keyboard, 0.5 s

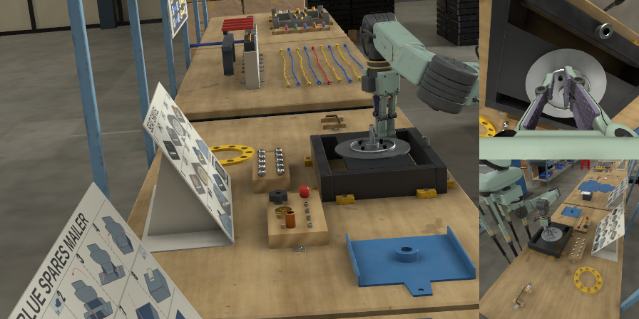R 308 508 1817, 0 100 0, 40 0 -91, 17. Base. Camera 614, -3 29 96, 100 9 0

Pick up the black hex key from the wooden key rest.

> a14 r9 w110 e6
